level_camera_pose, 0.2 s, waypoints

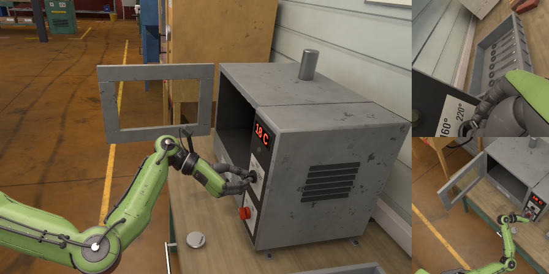R 129 453 608, 93 16 33, 26 33 -91, 4, tips 19 36 124, 22 56 125, 9 53 125, -10 43 56. Camera 684, 3 48 88, 100 -5 0
R532613402593516533526533409004t500500500i500500500m500500500r500500500

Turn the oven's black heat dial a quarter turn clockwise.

R532613402594516530521543412000t501535482i498484493m496485491
